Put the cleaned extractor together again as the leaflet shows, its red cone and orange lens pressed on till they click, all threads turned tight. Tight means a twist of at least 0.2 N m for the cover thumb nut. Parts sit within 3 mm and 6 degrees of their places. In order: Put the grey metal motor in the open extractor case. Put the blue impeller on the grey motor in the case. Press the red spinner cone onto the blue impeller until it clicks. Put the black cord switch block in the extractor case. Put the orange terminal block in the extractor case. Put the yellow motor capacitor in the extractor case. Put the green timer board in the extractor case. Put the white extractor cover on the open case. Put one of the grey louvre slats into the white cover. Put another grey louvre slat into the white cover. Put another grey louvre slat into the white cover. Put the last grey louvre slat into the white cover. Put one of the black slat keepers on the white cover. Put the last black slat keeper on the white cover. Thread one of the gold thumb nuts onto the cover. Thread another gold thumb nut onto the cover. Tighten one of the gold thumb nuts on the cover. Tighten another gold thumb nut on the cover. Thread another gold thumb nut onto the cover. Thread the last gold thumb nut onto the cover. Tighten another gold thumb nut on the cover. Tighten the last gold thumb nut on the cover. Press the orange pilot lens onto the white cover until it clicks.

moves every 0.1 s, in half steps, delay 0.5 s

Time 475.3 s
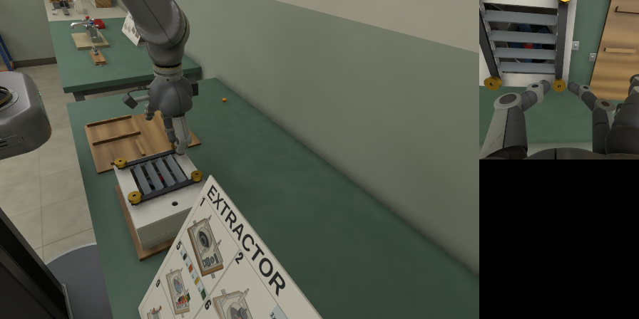C539 R466598387498600503439496579033t500471676i530625657m500527678r470624657e408449377

R500500500500500500500
hold
Rt500501500m500497499
Rt500504500m500494499
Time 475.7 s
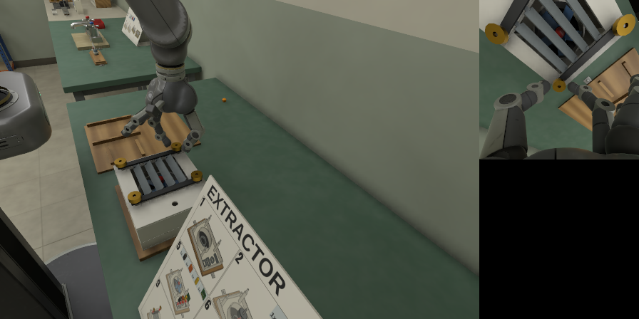C539 R466598387496600501404496528033t500471676i530625657m500527678r470624657e410450374

Rm500494500
Rt500504500
Rt500504500m500501500
Rt500504500
Rt500501500i500500501m500496499
Rt500505498i500496504m500487496r500497503
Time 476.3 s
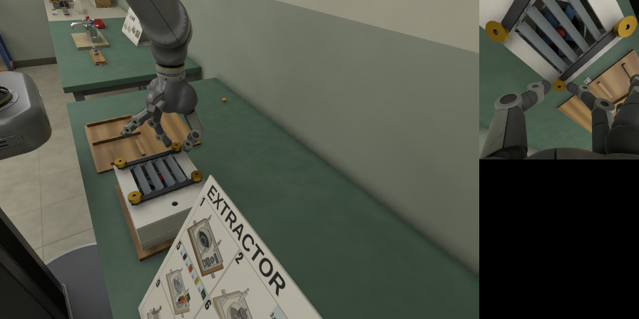C539 R466598387496600501404496528030t500472675i530625657m500525678r470624657e411450374

Rt500509497i500493506m500479493r500494505
Rt500512495i500493506m500477491r500493506
R500500500500502500500i500492506m500478492r500492506
R500500500500534500500i500492506m500479492r500492506e497500512
R500500498500576500500t500512496i500492506r500492506
R500498500500600500500i500492505r500492505
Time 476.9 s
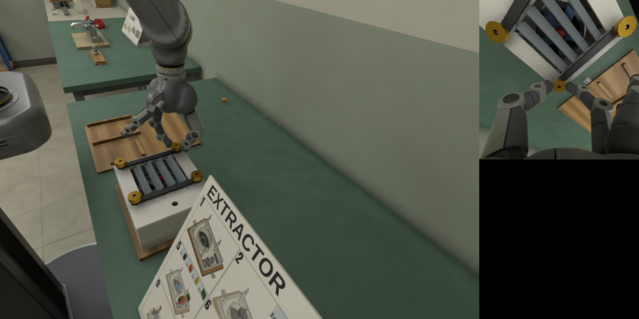C539 R466598387496600501404496528023t500476676i530624657m500522678r470624657e411450374

R500498498500606500500i500492505r500492505
R500500498500608500500i500492505r500492505
R500500500500608500500i500492505r500492505
R498498500500606500500i500492504r500492505
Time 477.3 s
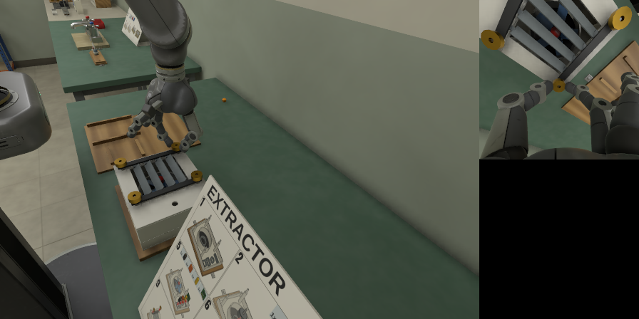C539 R466598387496600502408496538021t500476675i530615665m500521678r470615664e410450375

R498498500500604500500i500495502r500492504
R498500500500602500500
R498500500500600500500i500496502e491500527
R498500500500600500500m500480493r500498501
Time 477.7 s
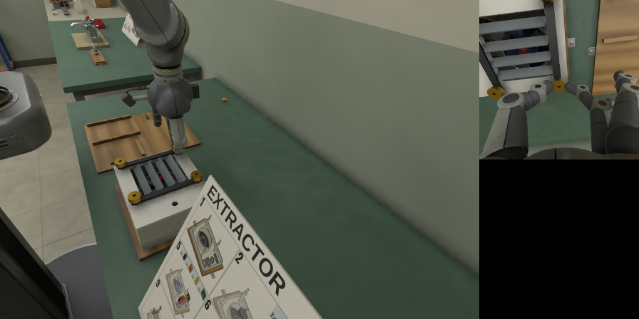C539 R466598387499600504472496596021t500476675i530605672m500521678r470605671e408449378

R498500500500602502500
R500498500500602500500
R500500502500602500500
R498500502500602500500t500511496m500481493r500499500
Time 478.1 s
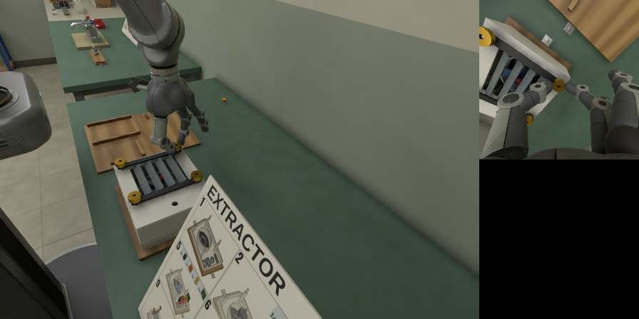C539 R466598387502600504549495587021t500476675i530598675m500521678r470596676e406449382

R500500502500604500500t500510496m500482493e488512547
R500500502500606500500
R500500502500606500500m500483494
R500500502500606500500
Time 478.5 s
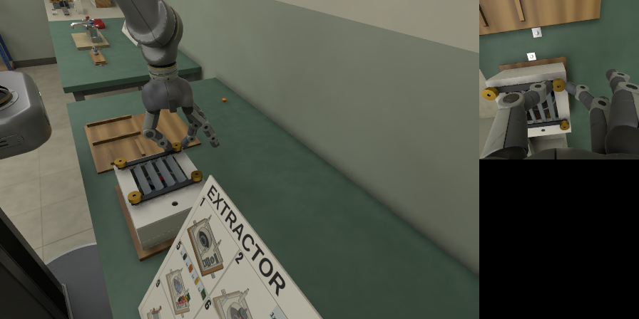C539 R466598387504600501596496527021t500476675i530595677m500521678r470595676e404449389

R500500502500606500500
R500500502500606500500
R502500500500606502500m500482493
R502500500500608502500e495544574
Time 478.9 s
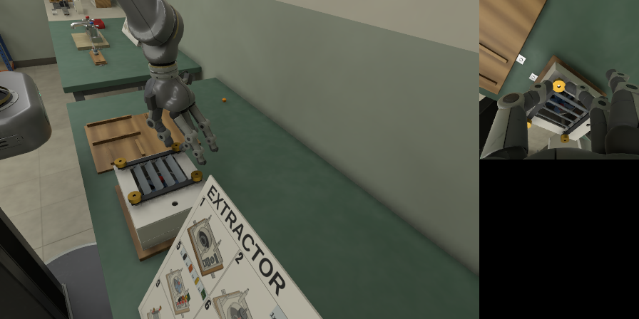C539 R465598387504600498586496449021t500476675i530594677m500521678r470594676e402452398

R502500500498606500500
R502498500498606500500
R502500500500606500500
R502500500500606500500
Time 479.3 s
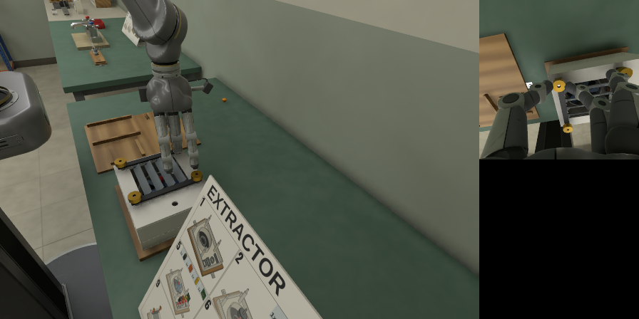C539 R465598387501600496522496402021t500476675i530594677m500521678r470594676e400457410

R502500500500606500500
R502500500500588500500
R502500498500546500500
R502500498500514500500t500511496m500481492
